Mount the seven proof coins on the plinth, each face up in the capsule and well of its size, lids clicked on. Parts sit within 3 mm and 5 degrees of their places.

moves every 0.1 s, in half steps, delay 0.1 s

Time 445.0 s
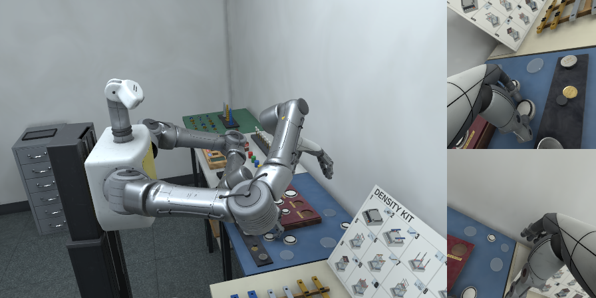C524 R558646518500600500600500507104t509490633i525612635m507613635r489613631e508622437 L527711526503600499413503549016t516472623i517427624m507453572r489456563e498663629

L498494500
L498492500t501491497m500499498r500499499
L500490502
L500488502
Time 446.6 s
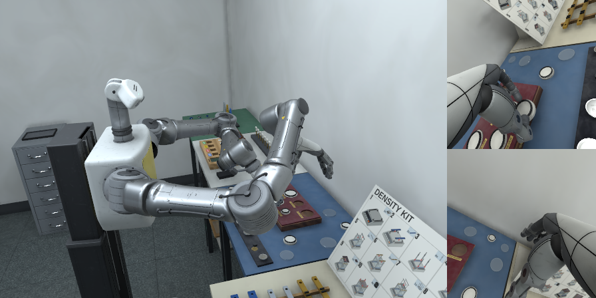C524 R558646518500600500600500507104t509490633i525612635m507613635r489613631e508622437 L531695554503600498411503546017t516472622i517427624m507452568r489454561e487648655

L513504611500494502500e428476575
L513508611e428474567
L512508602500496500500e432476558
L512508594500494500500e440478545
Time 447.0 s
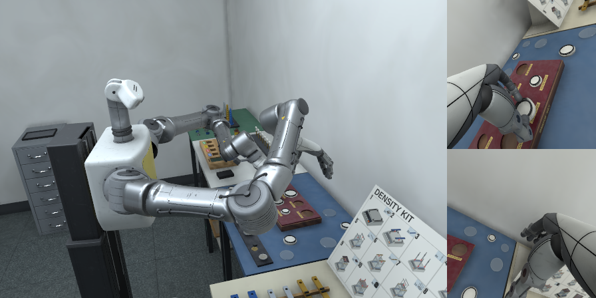C524 R558646518500600500600500507104t509490633i525612635m507613635r489613631e508622437 L534696577502600498410503543017t516472622i517427624m507452568r489454561e472643671

L510508575
L506506552
L504502531t501492498i502510496r500499499
L501500516500498500500
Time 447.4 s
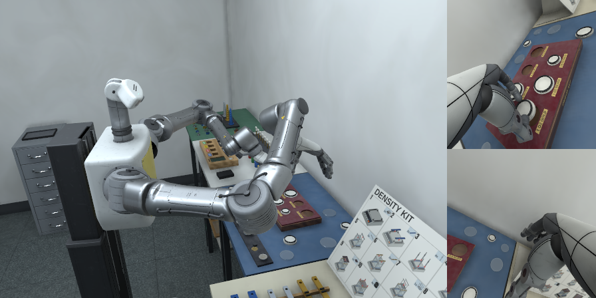C524 R558646518500600500600500507104t509490633i525612635m507613635r489613631e508622437 L536698593502600497409503540017t516472622i517427624m507452568r489454561e461639678

L498500508
hold
hold
hold
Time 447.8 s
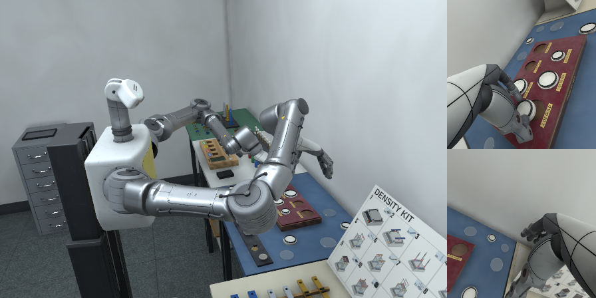C524 R558646518500600500600500507104t509490633i525612635m507613635r489613631e508622437 L536698596502600497408503540017t516472623i518427624m507452568r489453560e460638679

hold
hold
L499498496
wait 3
L496508491498500498500
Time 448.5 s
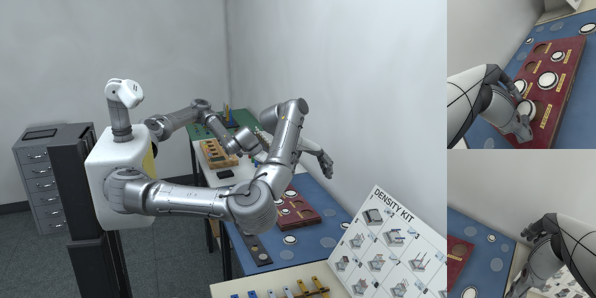C524 R558646518500600500600500507104t509490633i525612635m507613635r489613631e508622437 L536698596502600497408503540017t516472623i518427624m507452568r489453560e460638679

L495520483496500497500
L497524483
L500520492
L498514498
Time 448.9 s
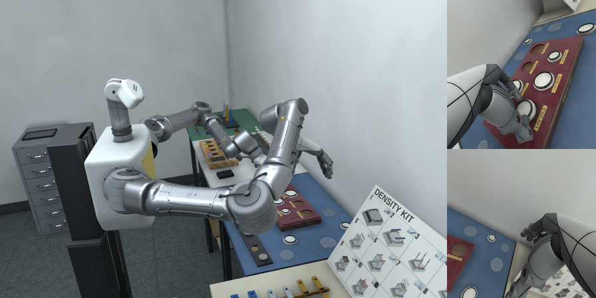C524 R558646518500600500600500507104t509490633i525612635m507613635r489613631e508622437 L536702593503600496408504540017t516472623i518427624m507452568r489453560e461642679

L498510498
L498506498
L498504498
hold
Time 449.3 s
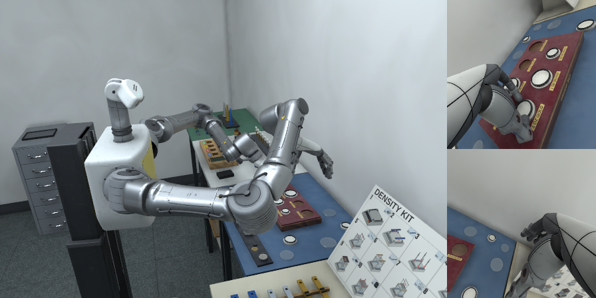C524 R558646518500600500600500507104t509490633i525612635m507613635r489613631e508622437 L536705593503600496408504540017t516472623i518427624m507452568r489453560e461644678

hold
Lt501493498i501507497
L496496499t500498499i500502499
L496490499t500501500i500499500
L498482498
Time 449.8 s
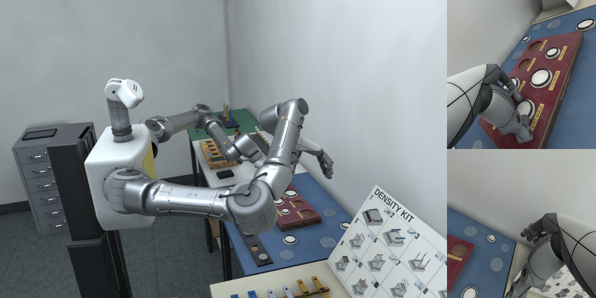C524 R558646518500600500600500507104t509490633i525612635m507613635r489613631e508622437 L536705593503600496408504540017t516472622i518427624m507452568r489453560e461644678

L508474491500502500500t500502500i500499500
L520466482500504500500t499503500i499496500m500501504r500502504
L545466460500510500500i499497500m500501507r500501505
L567470440502514500500t500501500m500502508r500501506
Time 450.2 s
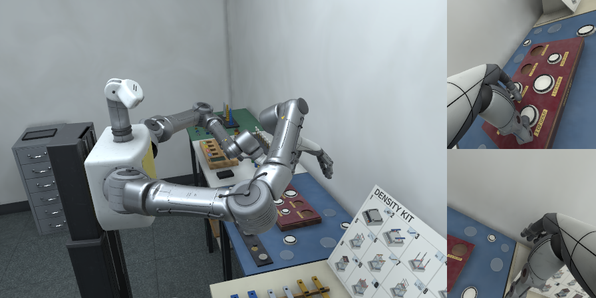C524 R558646518500600500600500507104t509490633i525612635m507613635r489613631e508622437 L538700591503600496409504541019t516474622i518425624m507452569r489454561e463642677

L579478428502516498500m500500507r500501506e587492433
L582482426500514498500m500500505r500501505
L580488426500514498500m500499503r500502504
L580492426500516498500r500501503
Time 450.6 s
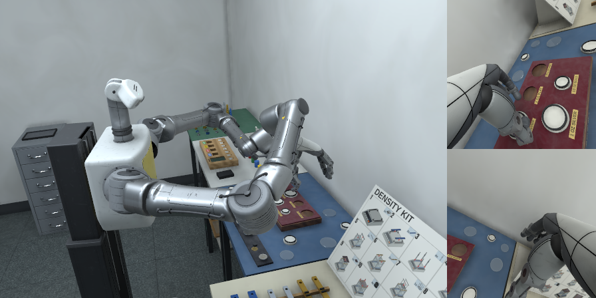C524 R558647518500600500600500507104t509490633i525612635m507613635r489613631e508622437 L553696578502600496413504550021t515475622i517423624m507453578r489456568e478640666

L582498426501516496500
L581502428501516496500m500500501
L581506428500516498500
L581506428500514498500
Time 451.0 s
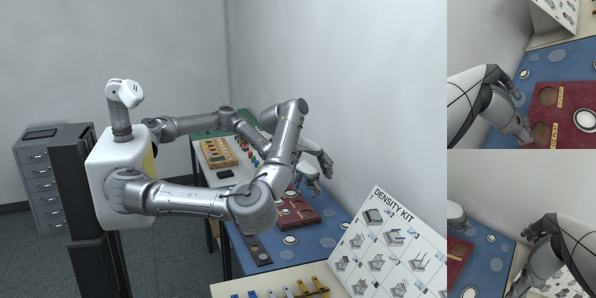C524 R558646518500600500600500507104t509490633i525612635m507613635r489613631e508622437 L570696563502600497420503560021t515475622i517423624m507453580r489457571e493640649

L582508426501514496500
L579512430501514496500
L574512435501514496500
L566512444501512496500
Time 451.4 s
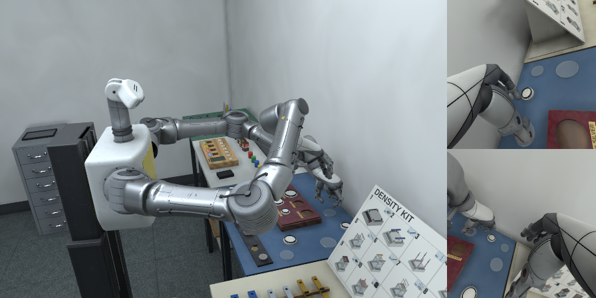C524 R558646518500600500600500507104t509490633i525612635m507613635r489613631e508622437 L588698548501600497427503568021t515475622i517423624m507453580r489457571e503641627

L547508458501508496500
L527506475501506496500
L514502489
L507502495
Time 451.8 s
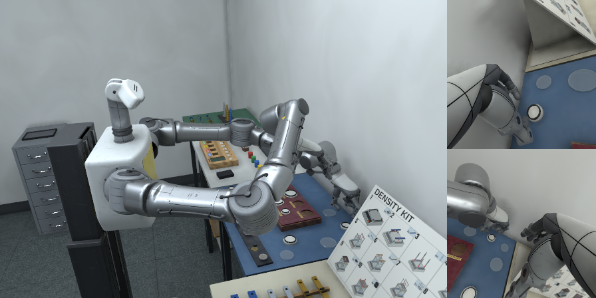C524 R558647518500600500600500507104t509490633i525612635m507613635r489613631e508622437 L598700539502600497432503573021t515475622i517423624m507453580r489457571e508642609

L502500498
L500500502500500500500
L498498502
hold
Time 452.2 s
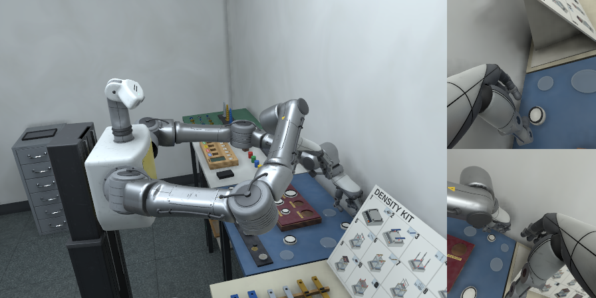C524 R558646518500600500600500507104t509490633i525612635m507613635r489613631e508622437 L600700538503600498432504574021t515475622i517423624m507453580r489457571e508643606

hold
hold
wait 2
L495496505
hold
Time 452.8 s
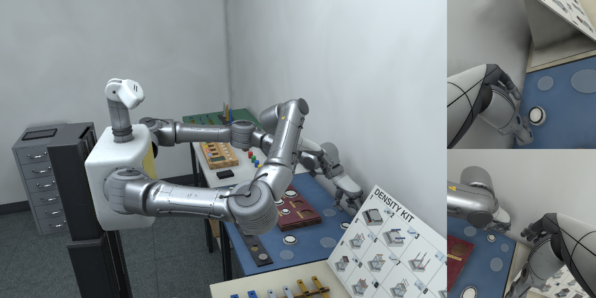C524 R558646518500600500600500507104t509490633i525612635m507613635r489613631e508622437 L600700538502600498432503574021t515475622i517423624m507453580r489457571e508643606

hold
hold
L494516499t500498500i500502500e500508488
L493536495t500497499i500503499m500500499e497516485
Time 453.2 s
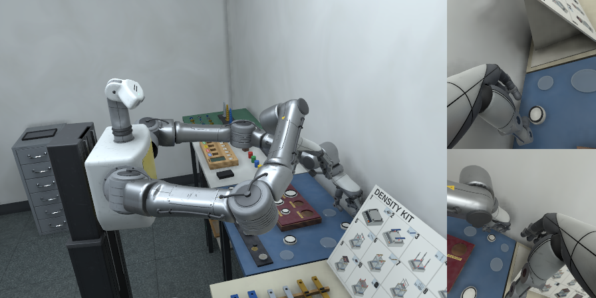C524 R558646518500600500600500507104t509490633i525612635m507613635r489613631e508622437 L600700538502600498432504574021t515475622i517423624m507453580r489457571e508642606

L493544495t500494499i501506498m500500497r500500497
L495538495t500499500i500501500m500499500r501500500
L494528499m500500501r500500501
L496516501
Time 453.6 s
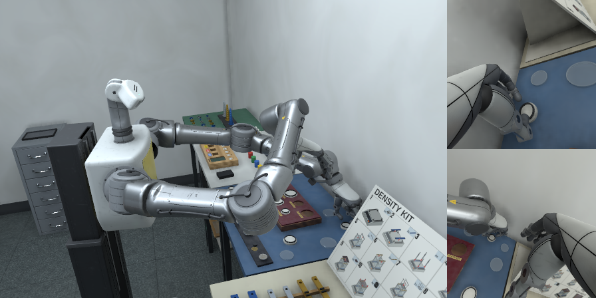C524 R558646518500600500600500507104t509490633i525612635m507613635r489613631e508622437 L599709537502600498432503574015t516471622i518427623m507453579r490457570e508646605

L496508501
L496504501
L496502501
hold
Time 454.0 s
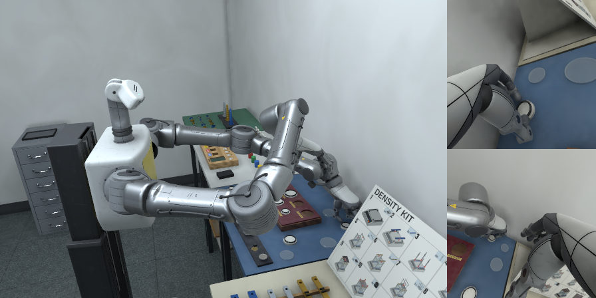C524 R558646518500600500600500507104t509490633i525612635m507613635r489613631e508622437 L599711537502600498432503574017t516473622i517426624m507453580r489457572e508648604

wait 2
Lt501497500i501504500
Lt501495500i501505500
Li501505500
Lt500499500i500501500
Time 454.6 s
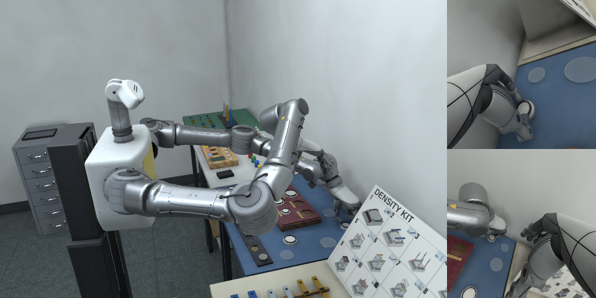C524 R558646518500600500600500507104t509490633i525612635m507613635r489613631e508622437 L599711537502600498432503574014t516470623i518428624m507453580r489457572e508648604

Lt500497499i500504498m500500499r500500499
Lt501494498i501507497m500500497r500500497
Lt500492497i501509496m500500496
Lt500492498r500500497
Lt501491498m500500497r500500497
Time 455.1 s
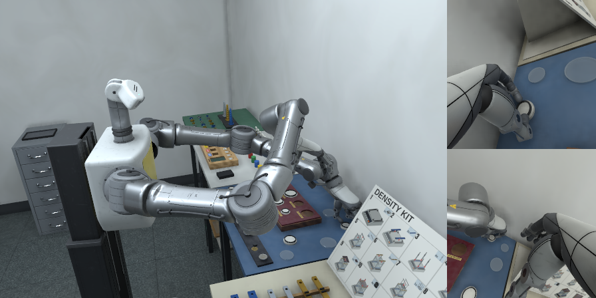C524 R558646518500600500600500507104t509490633i525612635m507613635r489613631e508622437 L599711537502600498432503574014t516471622i518428624m507453577r489457569e508648604

Lt501491498m500500497r500500497
Lt501491498m500500497r500500497
Lt501491498m500500497r500499497
hold
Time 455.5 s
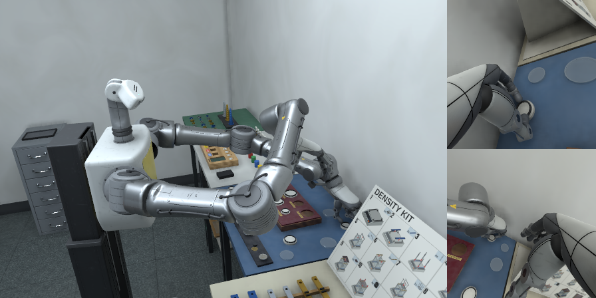C524 R558646518500600500600500507104t509490633i525612635m507613635r489613631e508622437 L599711537502600498432503574014t516471622i518428624m507453574r489456566e508648604

Lt501491498m500500497r500499497
hold
L496496501t501491498m500500497r500499497
Lt501491497m500499498
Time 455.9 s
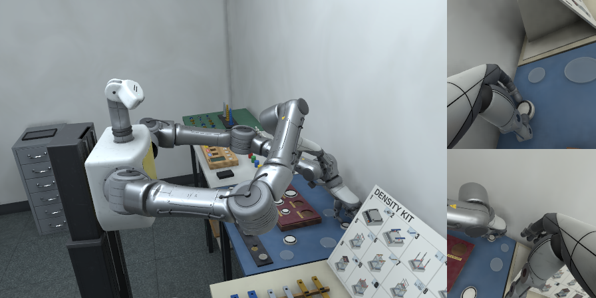C524 R558646518500600500600500507104t509490633i525612635m507613635r489613631e508622437 L599711537502600498432503574014t516471623i518428624m507453570r489455562e508648604

L496494501
L496492501
L496488501
L495486503t500491498m500499499r500499500
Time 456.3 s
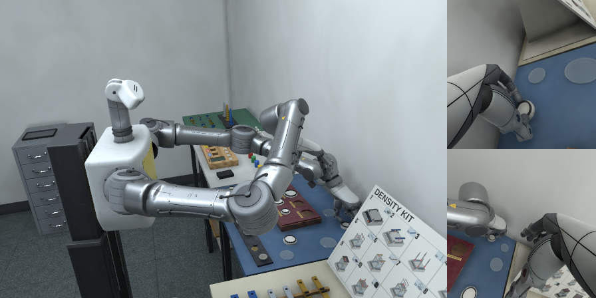C524 R558646518500600500600500507104t509490633i525612635m507613635r489613631e508622437 L599711537502600498432503574014t516471623i518428624m507452568r489454560e508648604

L495480503t500491498
L495474503t500491498
L493466507t500491497
L485458513500496500500t500491497
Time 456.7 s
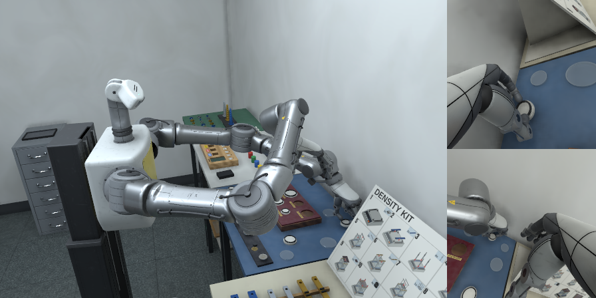C524 R558646518500600500600500507104t509490633i525612635m507613635r489613631e508622437 L599707537502600498432503574015t516471623i518428624m507451567r489454560e508646605

L470452529500492500500t500491497
L448452549498484500500t500491497
L428464567498478502500t500491497
L417478579498476502500t500491497e462486619
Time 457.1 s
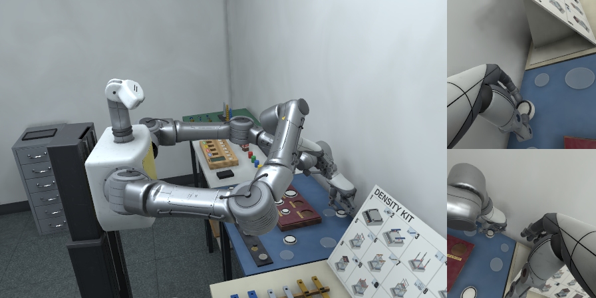C524 R558647518500600500600500507104t509490633i525612635m507613635r489613631e508622437 L594699542503600498428504569015t516471623i518428624m507451567r489454560e506641618

L412492583498474502500t500491497e456494612
L410504582499472504500t500491497
L413508579499474504500t500491497
L420510576499476504500t500491497
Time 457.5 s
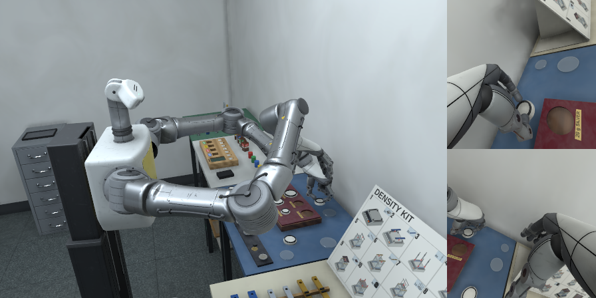C524 R558646518500600500600500507104t509490633i525612635m507613635r489613631e508622437 L577696558504600497416505555015t516471622i518428624m507451567r489454560e497639643

L432510564500480502500t500491497
L452508546500486502500t500491497
L470506527500490502500t500491498
L483504513t500491498
